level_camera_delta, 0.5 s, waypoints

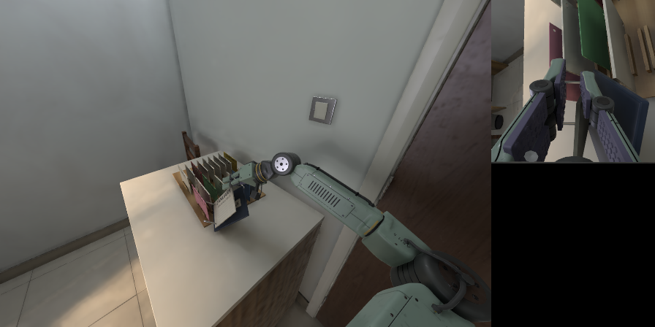R -64 382 501, -75 57 34, 66 63 41, 14. Base. Camera 553, 0 50 86, 100 0 0

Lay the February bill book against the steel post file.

R387502595547491450499 B500500500
